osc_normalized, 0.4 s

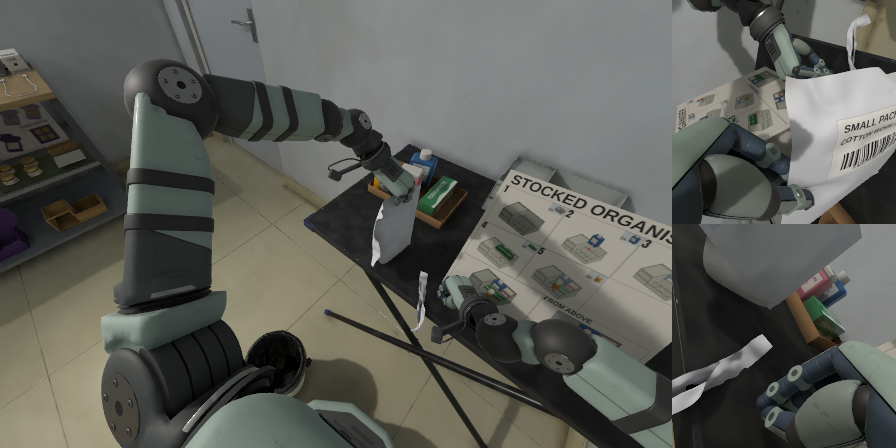R 488 -8 763, 21 12 -97, 82 51 25, 0, tips 13 38 102, 21 42 105, 4 41 105, -8 35 51. L 564 180 918, 45 -6 -89, 20 98 3, 0, tips 13 -31 106, 21 -41 105, 6 -42 107, -8 -34 55. Base. Head 35 48. Camera 119 46 1327, 54 38 -75, 57 -82 0

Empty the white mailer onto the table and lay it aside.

[0.000, 0.000, 0.000, 0.000, 0.000, 0.000, 1.00, 0.000, 0.000, 0.000, 0.000, 0.000, 0.000, 0.000, 0.000, 0.000, 0.000, 0.000, 0.000, 0.032, 0.008, 0.136, 0.000, 0.000, 0.000, 1.00, 0.007, -0.066, -0.027, -0.010, 0.027, -0.009, -0.003, 0.016, -0.014, 0.000, 0.000, -0.015, 0.000, 0.000, 0.000, 0.000, 0.000]
